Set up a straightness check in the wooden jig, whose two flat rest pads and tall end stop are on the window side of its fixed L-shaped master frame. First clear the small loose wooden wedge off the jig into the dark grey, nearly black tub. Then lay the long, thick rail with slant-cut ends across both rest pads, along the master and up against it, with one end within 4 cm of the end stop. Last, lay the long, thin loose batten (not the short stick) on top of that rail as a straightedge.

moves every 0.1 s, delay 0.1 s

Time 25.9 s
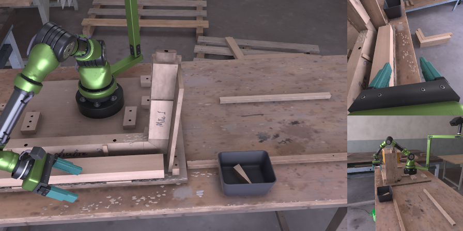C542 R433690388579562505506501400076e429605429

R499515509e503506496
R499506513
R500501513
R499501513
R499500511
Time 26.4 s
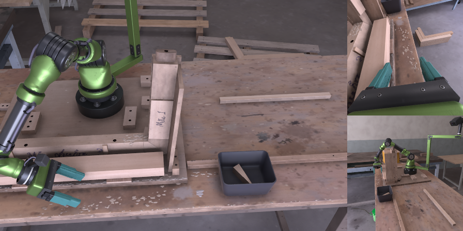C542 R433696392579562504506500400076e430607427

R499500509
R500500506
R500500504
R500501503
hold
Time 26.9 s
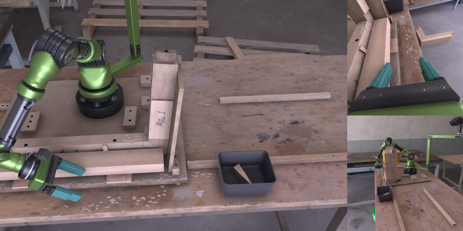C542 R433696395579562504506500400075e429605428

hold
R502495499
R504488495
R511479492
R519472489
R529467488
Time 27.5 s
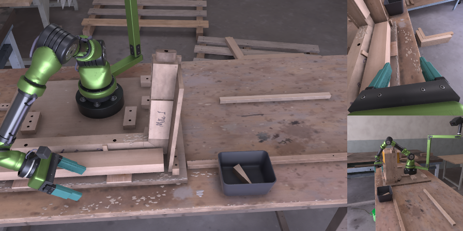C542 R436690393579562505506500400076e433601432

R535464489500500499500
R539463490
R540463491
R541464492500501499500
R541464493500501498484
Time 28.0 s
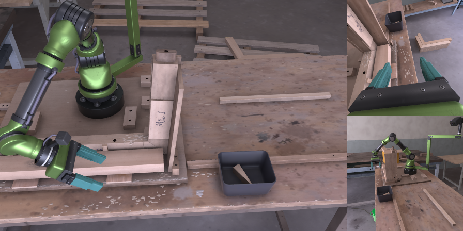C542 R456670387579561504505500400076e443591443

R541464493
R541465492
R541465493500500499500
R542464494
R542465495
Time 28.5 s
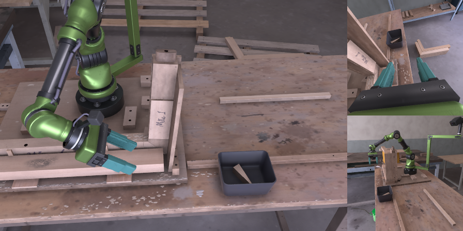C542 R478651384580560504505500400060e450586452

R543466496500500499500
R544468499
R544469503e514498513
R545471508
R546475513
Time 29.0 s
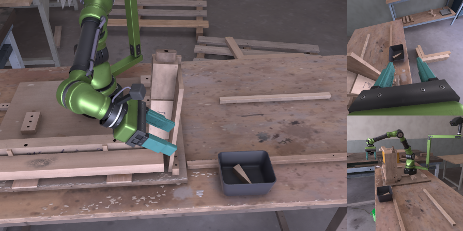C542 R502634384580559504505501400060e456585459

R547479517499499501500
R546483521
R546485525500498501500
R545488529500498502500
R544492531500498502500
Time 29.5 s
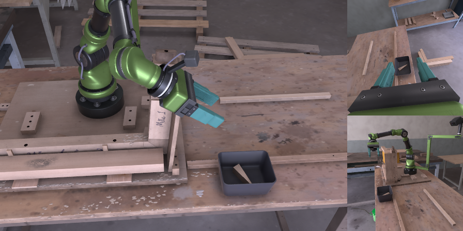C542 R527624395579561506507500400060e461583468

R543495533500498502500
R542498534500498502500
R540501536
R539504538500498501500e510500519
R538507539
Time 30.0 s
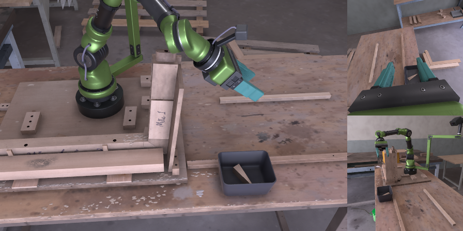C542 R550622414577564508510501401060e466582477

R536511539500498501500
R533514540
R530518541500499500500
R528521542500499499500
R525526541500499498500
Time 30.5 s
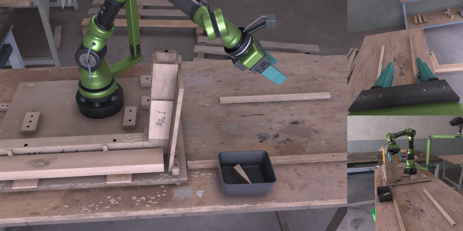C542 R566628434576565510513501401060e469583484

R522529540500500498500
R518532540500500498500
R515534539500500498500
R514536538500500498500e508505514
R512537538500501498500
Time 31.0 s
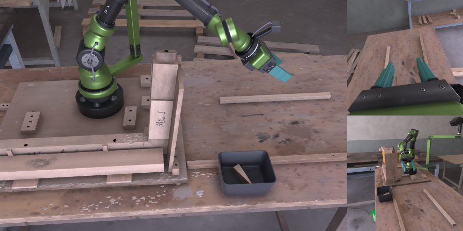C542 R577645456578562511514500401060e472584491

R510539537500501498500
R509539536500501498500
R509540534500502499500
R508541535e516513509
R508541535500502500500e517514507
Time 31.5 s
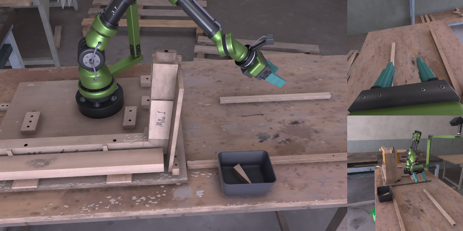C542 R583665475580559509511500401060e478588498

R508541533500502501500e518517509
R508542534500502502500e519520514
R507541533501503502500e519522517
R506535528501503502500e516521517
R505527521500502502500e512517513
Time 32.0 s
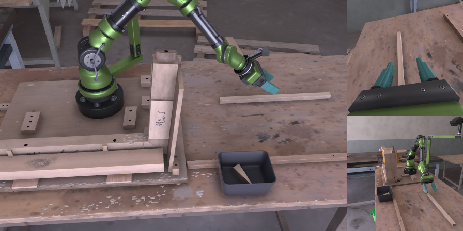C542 R587690495578562506507500400060e489601506

R503515512e506509506
hold
hold
hold
hold
R506505500
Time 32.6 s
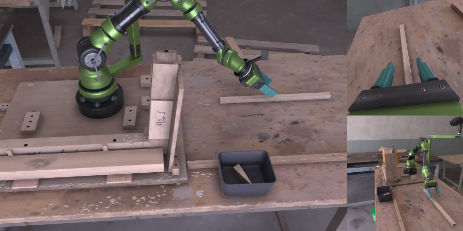C542 R588696500578563505506500400060e491603507

R513512500
R516516500
R515516501
R512514501
R509512500
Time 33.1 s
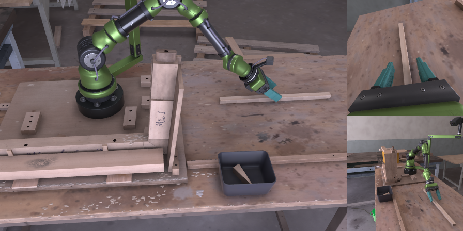C542 R595703500578563505506500400060e497611507

R505508500
R503504500
R501502500
hold
hold
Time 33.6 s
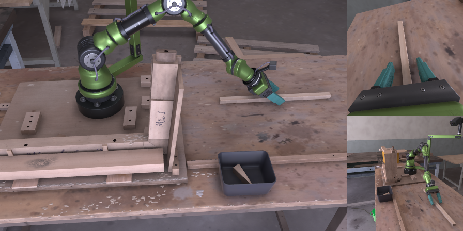C542 R597706500578563505506500400060e498614507

R500500500500500500460
R500500500500500500460
R500500500500500500460
R500500500500500500460
R500500500500500500462
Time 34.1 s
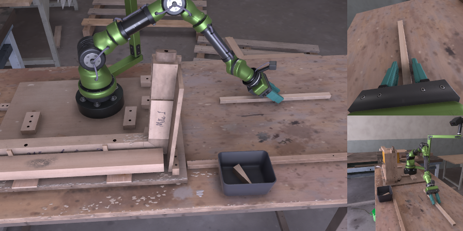C542 R597706500578563505506500400024e498614507

hold
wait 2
R500499500
R498492498
R495484497
R493477495
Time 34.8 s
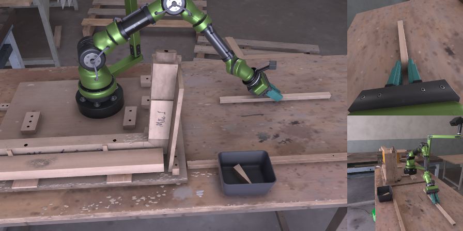C542 R596703500578563505506500400019e497611506

R494475495
R496484497
R498495499
hold
hold
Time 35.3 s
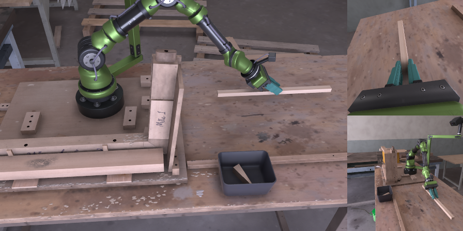C542 R594696498578563505506500400019e494606503

R496491493500497498500
R491482486500494495500
R488470478501492494500
R487462474501492494500
R488456470501492495500
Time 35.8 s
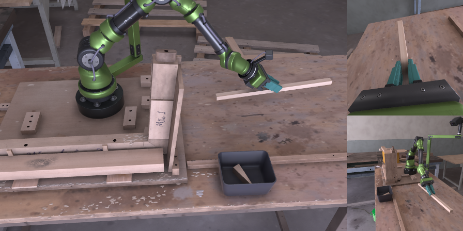C542 R589684489582556513516500401019e488597493

R490455471501493496500
R492454471500494498500
R493454471500495499500
R494454471500496499500
R494454471500496500500
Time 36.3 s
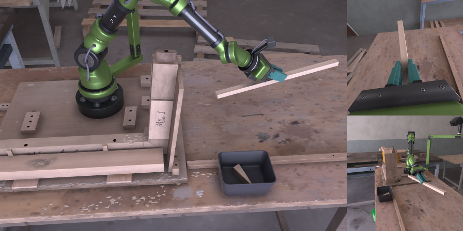C542 R585659474582553523527500404019e475587480

R494455471500497501500
R494455471500498502500
R493456470499499502500
R492456469499499502500
R490458468499499502500
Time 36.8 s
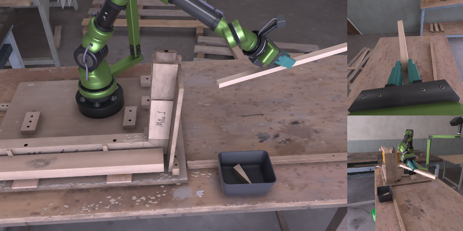C542 R581635458579555525530500405019e469584478

R488460466499500502500
R484462465499500502500
R481465464499500503500
R476470463499501503500
R472475462499502502500
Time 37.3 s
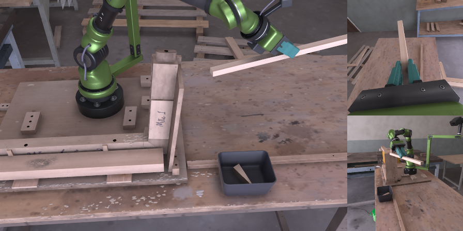C542 R572615439576560524530500405019e467584473

R467479462500502502500
R464484463500502502500
R461490464499503502500
R458495466499504502500
R456499468500504501500
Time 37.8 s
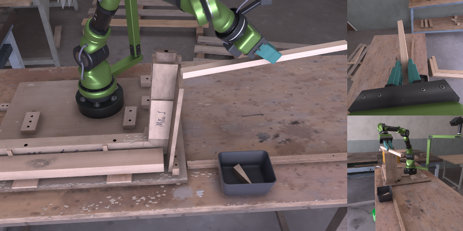C542 R552608419575563519525500403019e461582468

R454502470500504501500
R453505473500504501500
R453508475500504501500
R452511478500505501500
R451513480500505501500
